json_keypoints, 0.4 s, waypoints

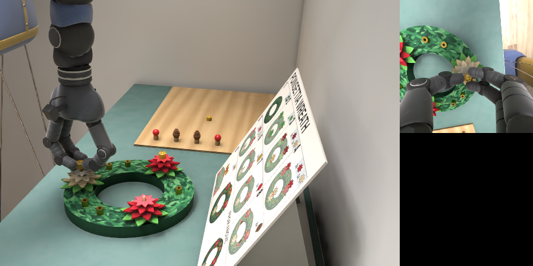R 501 -433 66, -1 0 -100, -94 34 1, 4, tips 0 -15 159, 15 12 160, -15 10 160. Base. Camera 798 -1172 476, -7 92 -40, 99 10 3
{"arm": {"points": [502.2, -433.3, 185.6, 512.5, -437.5, 65.5, 490.2, -429.5, 65.7], "thumb": [0.0, -15.4, 158.7], "index": [15.2, 11.7, 160.2], "middle": [-15.2, 9.8, 159.9]}, "base": [0.0, 0.0, 0.000]}

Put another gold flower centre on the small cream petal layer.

{"arm": {"points": [501.8, -433.2, 180.2, 510.5, -436.7, 60.1, 491.6, -429.9, 60.2], "thumb": [0.0, -13.7, 158.2], "index": [15.2, 9.3, 159.3], "middle": [-15.2, 9.0, 159.5]}}
